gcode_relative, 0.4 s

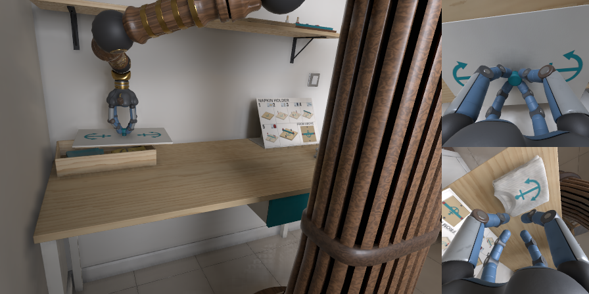R 465 -487 258, 0 14 -99, -35 93 13, 41, tips 0 -30 179, 30 0 179, 0 30 179, -29 0 179. L 722 547 153, 0 0 -100, -58 82 0, 23, tips 0 22 178, 24 0 179, 0 -20 179, -19 0 178. Base. Camera -528 668 498, 85 -41 -32, -41 -91 7

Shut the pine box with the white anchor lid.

T1 G91 G1 X0.0 Y0.3 Z0.2 A0.0 B0.0 C0.0 S40.9
T2 G91 G1 X12.2 Y40.2 Z-9.3 A-0.1 B0.1 C3.8 S8.5
